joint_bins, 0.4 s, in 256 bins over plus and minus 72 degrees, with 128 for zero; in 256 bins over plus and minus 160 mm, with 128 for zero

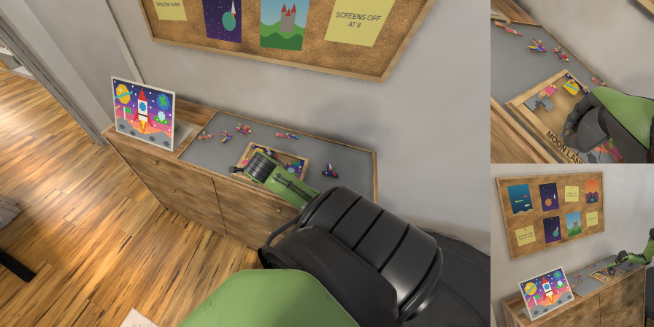R joints -9 34 133 -106 64, 370 -342 43, -3 -2 -100, 59 -80 -1, 5, tips 15 37 125, 24 57 125, 6 56 126, -10 40 63. Torso joints 824. Base. Head -40 52. Camera 108 -48 622, 47 -39 -79, -64 -77 0

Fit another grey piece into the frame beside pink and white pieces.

127 128 127 130 128 1 128 128 128 128 128 128 128 128 128 128 128 128 128 128 128 128 128 128
